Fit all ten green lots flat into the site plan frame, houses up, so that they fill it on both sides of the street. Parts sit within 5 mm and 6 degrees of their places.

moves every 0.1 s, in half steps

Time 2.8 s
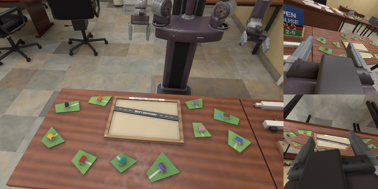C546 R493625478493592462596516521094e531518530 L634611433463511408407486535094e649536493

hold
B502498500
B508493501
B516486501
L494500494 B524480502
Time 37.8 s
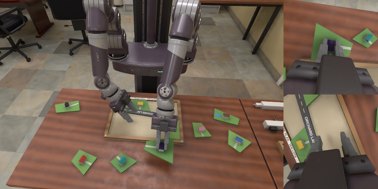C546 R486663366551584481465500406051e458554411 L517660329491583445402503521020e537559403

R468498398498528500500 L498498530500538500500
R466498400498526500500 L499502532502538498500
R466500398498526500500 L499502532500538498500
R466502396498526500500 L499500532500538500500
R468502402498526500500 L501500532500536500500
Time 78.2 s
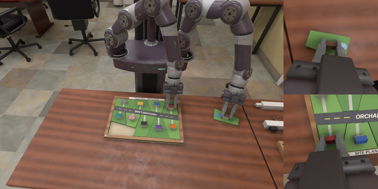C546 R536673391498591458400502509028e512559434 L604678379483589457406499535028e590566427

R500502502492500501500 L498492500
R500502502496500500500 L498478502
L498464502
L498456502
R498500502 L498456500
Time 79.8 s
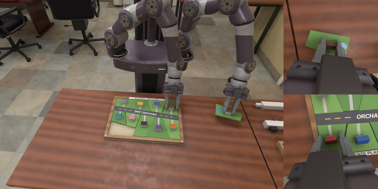C546 R537674391497589455400501509045e513560435 L603667379484589457406500535028e584557430

R492468501 L418462478498496502500
R482452499 L406478473498496502500
R452454496 L401490470496496502500
R421464492 L397496470496496502500
R403478490 L396498474496496502500
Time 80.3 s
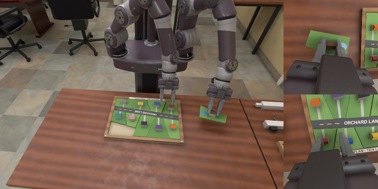C546 R527664390497589455400502509045e503551436 L577661370486588454405500530028e569553432

R397486490 L396498476496494504500
R397482492 L398496476496494504500
R399472492498500502500 L396496476498496502500
R399468490 L394496480498496502500
R399470490 L394498484496496502500
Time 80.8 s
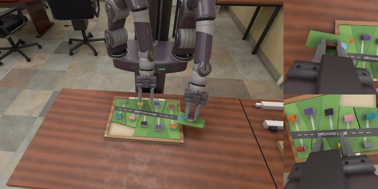C546 R502659387498589454400502509045e484544437 L553661364487587452403500525028e557555432

R399470492498502502500 L394498484496494502500
R401470492 L395498488496494502500
R401468490 L395498490496496502500
R401468490 L395496492496496504500
R401470490 L395498496498494504500e453518494
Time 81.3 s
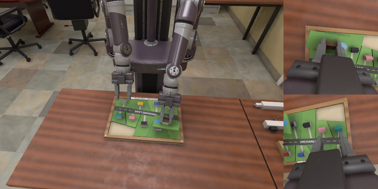C546 R472649384497589454400501509045e467538445 L522661360489585448402500519028e544558431

R401470488 L394498498498494502500
R401470488498502502500 L396498502498496502500
R401470488 L396498502496496502500
R401468490498500502500 L396498504496496502500
R403470490 L398500506496496502500
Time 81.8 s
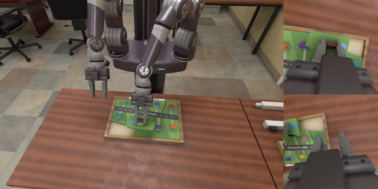C546 R445640380497588452400501509045e458536450 L494660359492583445401499514028e529563428

R401470490 L400508508498494502500e439534495
R407472489498502502500e474502496 L408518507498494502500
R425476492e480506498 L434532507
R445480494e484504495 L462540505498500500500
R472488498e490500495 L482534501
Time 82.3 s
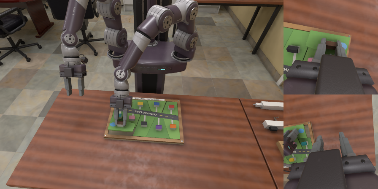C546 R423634378496588452400501509045e451536449 L473667360494582444400500510028e516574426

Re498500498 L494522500498500502500
L500512502
R502498502
hold
hold
hold
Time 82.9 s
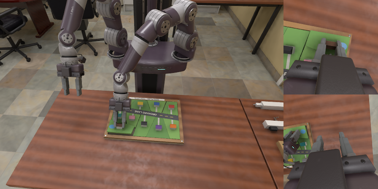C546 R421633378496588452400500509045e451536449 L472671360493582443400499510028e515577426

hold
R506498502 L506496502
hold
R504496502
hold
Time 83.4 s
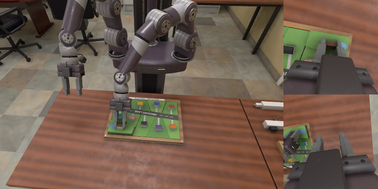C546 R422633378495588452400500509045e451536449 L472670360493582443400499510028e515576426

R502498502
L502498502
L502500502
L504504500
L504506500
L502508502500498500500
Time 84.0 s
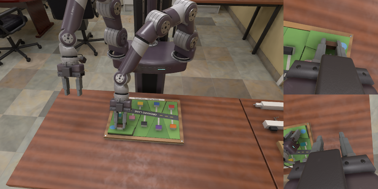C546 R422633378496588452400500509045e451536449 L473672360493582443400499510028e515577426

L502508502
L502504502
L502502504
L502500506
L500502504508500497500
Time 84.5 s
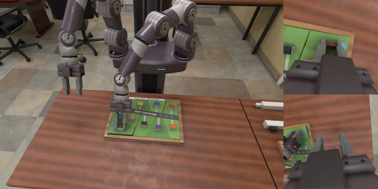C546 R422633378495588452400500509045e451536449 L473673360494582444400499509028e514578426

L500504500516500495500
L502506498516500495500
L502504500512500497500
hold
L500498500502500500500
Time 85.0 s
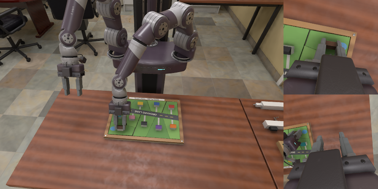C546 R422633378495588452400500509045e451536449 L472675360497588453400502509028e512577421

L500500500
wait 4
L502500502
hold
hold
L502502502500502500517
hold
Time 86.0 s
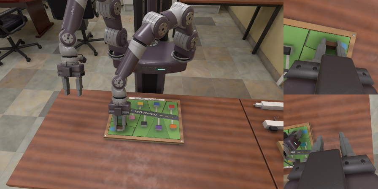C546 R422633378496588452400500509045e451536449 L472675360497588453400501509032e512577421

L502500502500500500500
hold
L502496502
L502494502
L504478502
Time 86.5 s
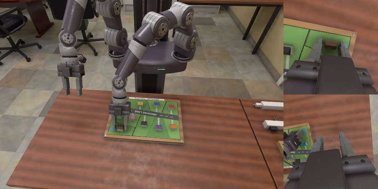C546 R422633378496588452400500509045e451536449 L472675360497588453400501509045e512577421

L510454501
L533444505
L569452511
L597466512
L607484514
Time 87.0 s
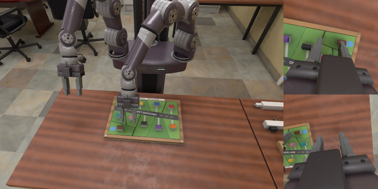C546 R422633378496588452400500509045e451536449 L485664362496588453400501510045e522565425

L610490515498498500500
L610484515
L608476515
L608470515
L607470514
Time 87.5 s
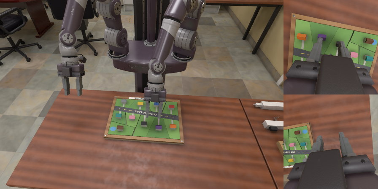C546 R422633378496588452400500509045e451536449 L511659366496588452400500509045e540555432

L607470514
L609468513498500498500
L607468514
L608470515
L605470514
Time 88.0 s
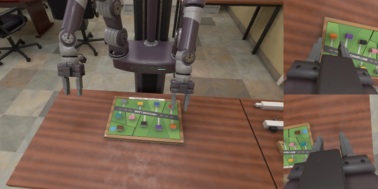C546 R422633378496587452400500509045e451536449 L543650370495587452401500510045e553545439

L595474512500498498500
L577480510
L549486506
L522492502
hold
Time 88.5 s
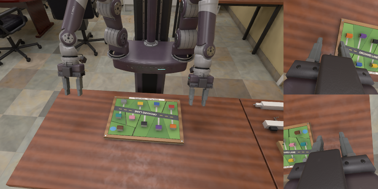C546 R422633378495587452400500509045e451536449 L559646373495587452400500510045e558538439

hold
hold
hold
hold
hold
